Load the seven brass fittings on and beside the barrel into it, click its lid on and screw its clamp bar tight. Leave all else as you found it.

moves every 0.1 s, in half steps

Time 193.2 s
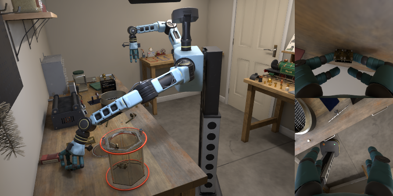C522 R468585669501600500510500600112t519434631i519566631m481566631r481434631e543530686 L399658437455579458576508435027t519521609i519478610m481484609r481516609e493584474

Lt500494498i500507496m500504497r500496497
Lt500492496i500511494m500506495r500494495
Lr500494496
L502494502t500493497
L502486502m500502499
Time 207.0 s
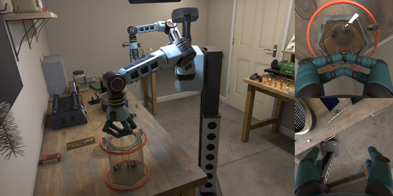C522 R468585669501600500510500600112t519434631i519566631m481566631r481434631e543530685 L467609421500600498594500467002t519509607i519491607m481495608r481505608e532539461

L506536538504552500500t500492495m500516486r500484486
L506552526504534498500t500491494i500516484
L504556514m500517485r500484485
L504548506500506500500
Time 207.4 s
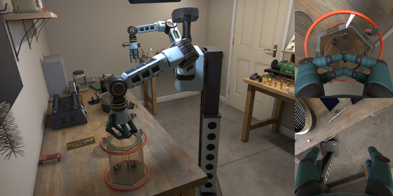C522 R468585669501600500510500600112t519434631i519566631m481566631r481434631e543530685 L467615426500600500584500446002t519509607i519491607m481495608r481505608e534541460

L502534502t500493495i500513488m500514488r500486488
Lt500497498i500505496m500505496r500495496
L502506502t500501500i500499500m500499500r500501500
Lt500503500i500497500m500497500r500503500
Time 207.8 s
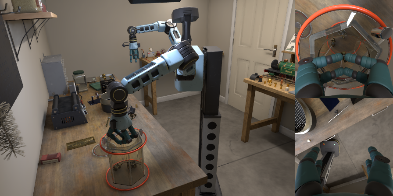C522 R468585669501600500510500600112t519434631i519566631m481566631r481434631e543530685 L467620426499600500584500446002t519509607i519490608m481494609r481506609e534542459

Lt500506500i500495500m500495499r500505499
Lt500510501i500490501m500487500r500513500
hold
Lt500506501i500494501m500491501
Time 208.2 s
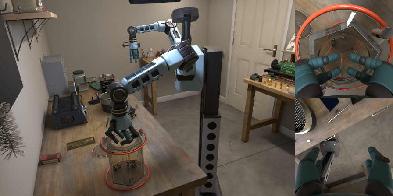C522 R468585669501600500510500600112t519434631i519566631m481566631r481434631e543530685 L467620426499600500584500446019t519518608i519482608m481484609r481516609e533542459

hold
Lm500498500r500502500
hold
hold
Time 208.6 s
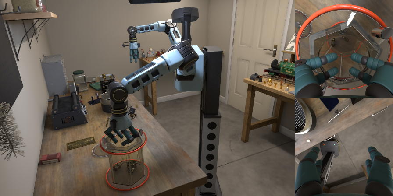C522 R468585669501600500510500600112t519434631i519566631m481566631r481434631e543530685 L467620426499600500584500446024t519521609i519480609m481480609r481520609e534542459

hold
hold
Le512522486
L504498500e524546474
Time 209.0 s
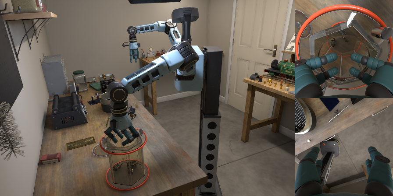C522 R468585669501600500510500600112t519434631i519566631m481566631r481434631e543530685 L467620426499600500584500446024t519521609i519480609m481480609r481520609e534542459

Le530568464
Le528578464
L502500500500500500500e522580468
L502500502e516578474
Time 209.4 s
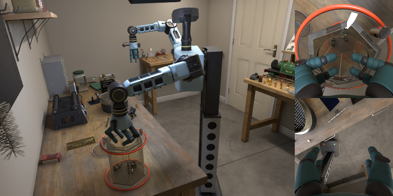C522 R468585669501600500509500600112t519434631i519566631m481566631r481434631e543530685 L468620426499600500584501446025t519521609i519480609m481480609r481520609e539553453

Le510572480
Le508564486
Le504554490
Le498548492
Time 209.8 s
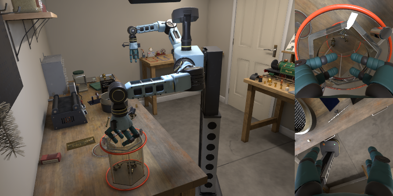C522 R468585669501600500510500600112t519434631i519566631m481566631r481434631e543530685 L468620426499600500584501446025t519521609i519480609m481480609r481520609e541564451

Le496542494
Le498536496
Le494532496
Re498500500 Le494530498
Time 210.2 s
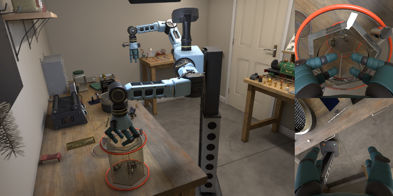C522 R468585669501600500510500600112t519434631i519566631m481566631r481434631e543530685 L468620426499600500584500446025t519521609i519480609m481480609r481520609e541570450

hold
Re498498500 Le494526500
hold
Re498498498 Le494526500
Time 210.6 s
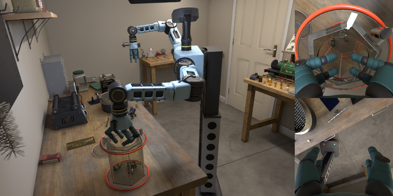C522 R468585669501600500510500600112t519434631i519566631m481566631r481434631e543530685 L468620426499600500584500446025t519521609i519480609m481480609r481520609e541574450

hold
Re496500498 Le494520500
hold
hold
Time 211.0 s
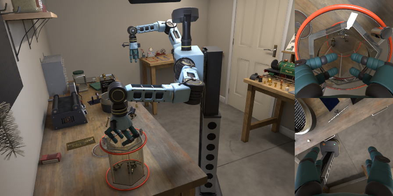C522 R468585669501600500510500600112t519434631i519566631m481566631r481434631e543530685 L467620426499600500584500446025t519521609i519480609m481480609r481520609e540577450

L502498502
hold
hold
L502486502
L502472502
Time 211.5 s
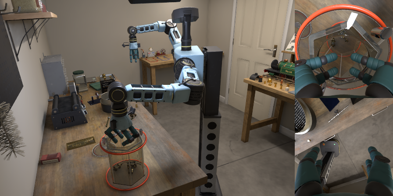C522 R468585669501600500510500600112t519434631i519566631m481566631r481434631e543530685 L467620426500600500584500446025t519521609i519480609m481480609r481520609e540577450

L502446502
L498426508500504500500t500505501i500494501m500495501r500505501
L486420528500516500500t500514509i500485509m500485509r500515509
L469430552500530500500
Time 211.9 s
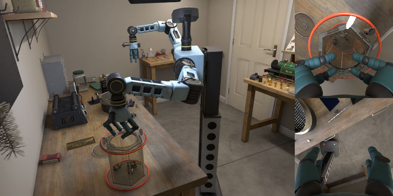C522 R468585669501600500510500600112t519434631i519566631m481566631r481434631e543530685 L467612427499600500583501445030t519523609i519477609m481478610r481523610e538575450

L455452578500544500500t500509506
L443470597502552502500
L439484613502558502500
L437490625502560502500
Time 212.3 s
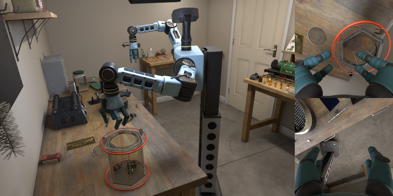C522 R468585669501600500510500600112t519434631i519566631m481566631r481434631e543530685 L458604441499600500566501425053t519535617i519465617m481465618r481535618e531573451

L437492637502560502500
L438494649502560502500
L442502663502562502500e438478523
L446508673502562502500e430476529
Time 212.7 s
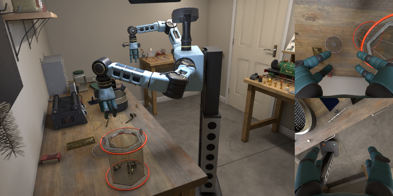C522 R468585669501600500510500600112t519434631i519566631m481566631r481434631e543530685 L449603460498600501541501409053t519535617i519465618m481465618r481535618e522570454

L456520684502562502500e430476533
L466528690502562502500
L480540696502562504500
L492550698504564504500
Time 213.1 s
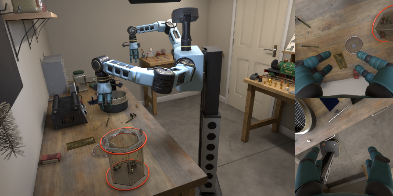C522 R468585669501600500510500600112t519434631i519566631m481566631r481434631e543530685 L441607492498600501504501400053t519535617i519465618m481465618r481535618e510567459

L506562694504562504500
L518572690504562504500
L532580682502562504500e431504559
L542584674502562504500
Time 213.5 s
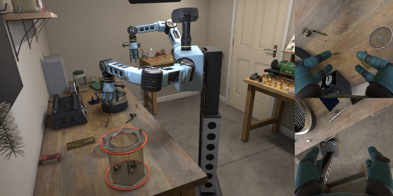C522 R468585669501600500510500600112t519434631i519566631m481566631r481434631e543530685 L443618523497600502470501405053t519535617i519465618m481465618r481535618e499567468

L552586663502560504500
L562586653504560504500
L570588641504560502500
L575588631504560502500
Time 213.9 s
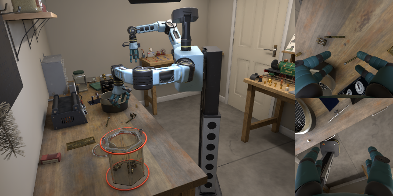C522 R468585670501600500510500600112t519434631i519566631m481566631r481434631e543530685 L451631548496600504441501420053t519535617i519465618m481465618r481535618e489570478

L577586615502558504500
L575580601502556504500
L563564575502546504500
L547546553502534502500
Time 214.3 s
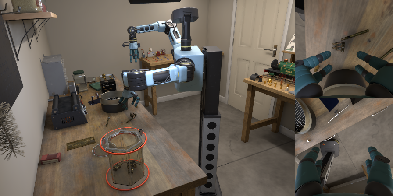C522 R468585670501600500510500600112t519434631i519566631m481566631r481434631e543530685 L462644565496600505419500441053t519535617i519465618m481465618r481535618e483575489

L528526526
L514512512
hold
hold
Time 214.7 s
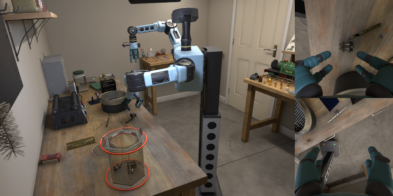C522 R468585670501600500510500600112t519434631i519566631m481566631r481434631e543530685 L465648569496600506415500448053t519535617i519465618m481465618r481535618e482577492

L502500498
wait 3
L502500496
hold
L502500496
hold
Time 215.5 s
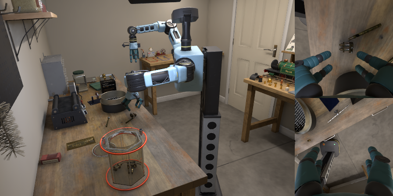C522 R468585670501600500510500600112t519434631i519566631m481566631r481434631e543530685 L466648568496600506415500448053t519535617i519465618m481465618r481535618e482577491

hold
L500510498
L496524498500502500500
L492546498e498518506
L490562498e498524508
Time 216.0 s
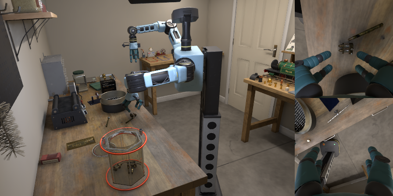C522 R468585670501600500510500600112t519434631i519566631m481566631r481434631e543530685 L465651568496600506414500448053t519535617i519465618m481465618r481535618e481578492

L492564498502502500500e498524510
L496554500
L498538500
L500524498
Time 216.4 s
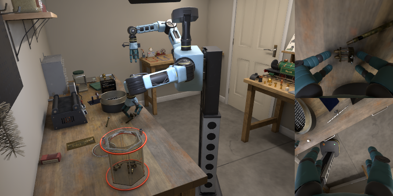C522 R468585670501600500510500600112t519434631i519566631m481566631r481434631e543530685 L464660568497600506414500449053t519534617i519465617m481465618r481535618e481582493

Lt500493494i500507494m500507494r500493494
Lt500489492i500511492m500511491r500489491
Lt500490493i500510493m500510492r500490492
Lt500491497i500509497m500509496r500491496
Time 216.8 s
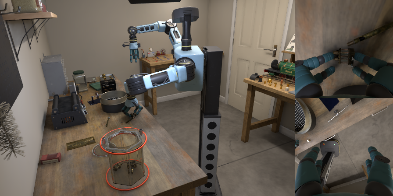C522 R468586670501600500510500600112t519434631i519566631m481566631r481434631e543530685 L464661568497600506414501449037t519526611i519473611m481473612r481528612e481582494

L502504498t500501501i500499501m500510498r500490498
Lt500499499i500503499m500501499r500499499
Lt500497498i500508497m500502498r500498498
Lt500493496i500512494m500505496r500495496
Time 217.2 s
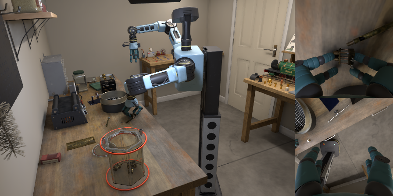C522 R468585670501600500510500600112t519434631i519566631m481566631r481434631e543530685 L463661568497600506414500449034t519525610i519475610m481479609r481521609e481582494

L502502498
L502496498t500491496i500512494m500506496r500494496
L502490498t500491496
L502470498
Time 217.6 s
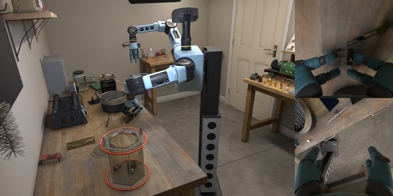C522 R468585670501600500510500600112t519434631i519566631m481566631r481434631e543530685 L463661568497600506414500449028t519522608i519478608m481486605r481514605e481582494

L502450498
L502438498
L502442498
L502460498
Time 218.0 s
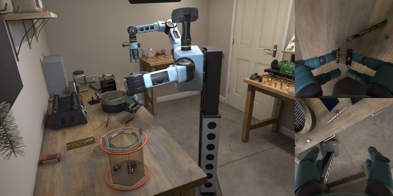C522 R468585670501600500510500600112t519434631i519566631m481566631r481434631e543530685 L463653568496600507414500449028t519521608i519477609m481486604r481514604e481579492

L502478498
Lt500495498i500511494m500500501r500500501
hold
hold
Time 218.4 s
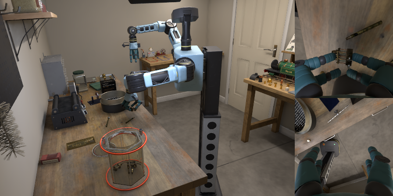C522 R468585670501600500510500600112t519434631i519566631m481566631r481434631e543530685 L463651568497600507414500449028t519521608i519477609m481486605r481514605e482578492

L494490490500498500500
L484478480500496500500
L466456456498490500500
L451438431498486498500
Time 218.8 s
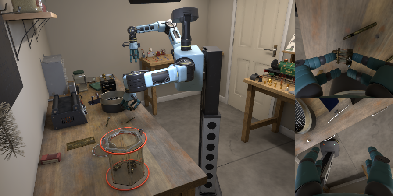C522 R468585670501600500510500600112t519434631i519566631m481566631r481434631e543530685 L461648566497600506415500448028t519522608i519477609m481486605r481514605e482577490

L439422407498482498500
L433414391498480498500
L435410377498480498500
L437408365498480498500e549464437
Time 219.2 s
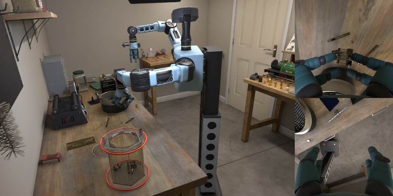C522 R468585670501600500510500600112t519434631i519566631m481566631r481434631e543530685 L451635550497600505421501439028t519522608i519477609m481486605r481514605e488572480

L446408355498480498500
L452408345498480498500
L462410336498478498500
L470414328498478498500
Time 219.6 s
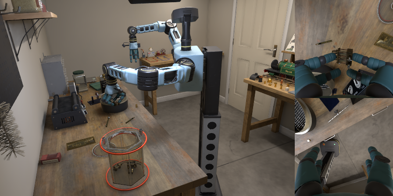C522 R468585670501600500510500600112t519434631i519566631m481566631r481434631e543530685 L442621527497600505428502431028t519522608i519477609m481486605r481514605e497568469

L484422318496478498500i500511493
L494430310496478498500
L510442306496478498500
L522452304496478498500
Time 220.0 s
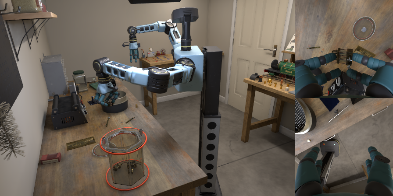C522 R468585669501600500510500600112t519434631i519566631m481566631r481434631e543530685 L440609497498600504437502423028t519522608i519477609m481486605r481514605e508567461

L536466308496478498500
L546478312496478498500
L556490323496478498500
L562500333496478498500
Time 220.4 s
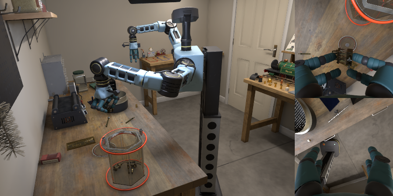C522 R468585669501600500510500600112t519434631i519566631m481566631r481434631e543530685 L446605468498600504447502416028t519522608i519477609m481486605r481514605e520570454

L568508345496478498500
L570512357496478498500
L571514369496478498500
L571514381494478496500
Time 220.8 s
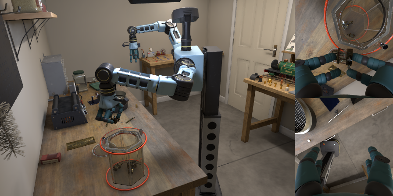C522 R468585669501600500510500600112t519434631i519566631m481566631r481434631e543530685 L456606444499600503457502410028t519522608i519477609m481486605r481514605e530573451

L567522397494480496500
L559532415496482498500
L541548442
L524556468
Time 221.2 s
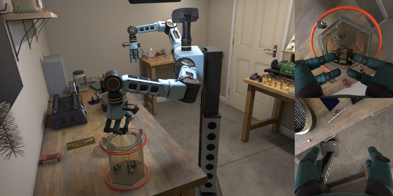C522 R468585669501600500510500600112t519434631i519566631m481566631r481434631e543530685 L465611429499600501466501406028t519522608i519477609m481486605r481514605e537575450

L512550488
L504538498t500496499i500509495
Lt500499500i500503499
Lt500501500i500499500m500499500r500501500
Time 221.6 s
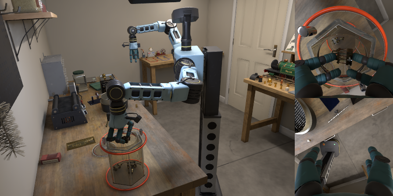C522 R468585669501600500510500600112t519434631i519566631m481566631r481434631e543530685 L466618427500600501467501406029t519522609i519477609m481486605r481514605e539576450

Lt500502500i500497501m500497500r500503500
Lt500503501i500497502m500494500r500506500
Lt500513509i500486510m500484510r500515510
Lt500509507i500490508m500485510r500515510
